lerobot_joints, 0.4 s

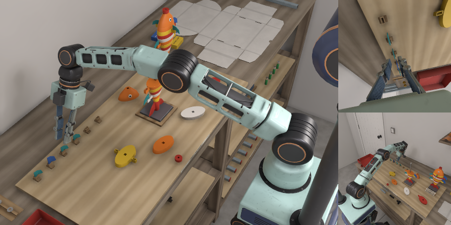R joints -9 64 -4 41 27 73 91, 714 199 93, 2 38 -92, -100 2 -1, 25. Torso joints 354. Base. Camera -76 821 1121, 37 -61 -70, -85 -52 0
{"j1.pos": -9.2, "j2.pos": 63.7, "j3.pos": -4.0, "j4.pos": 41.0, "j5.pos": 26.9, "j6.pos": 73.0, "j7.pos": 90.9, "grip.pos": 18, "t1.pos": 353.8, "forward.pos": 0.0, "left.pos": 0.0, "turn_left.pos": 0.0}

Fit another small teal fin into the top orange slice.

{"j1.pos": -8.9, "j2.pos": 65.9, "j3.pos": -3.7, "j4.pos": 40.0, "j5.pos": 27.0, "j6.pos": 72.7, "j7.pos": 90.1, "grip.pos": 18, "t1.pos": 353.8, "forward.pos": -0.1, "left.pos": 0.1, "turn_left.pos": 0.0}
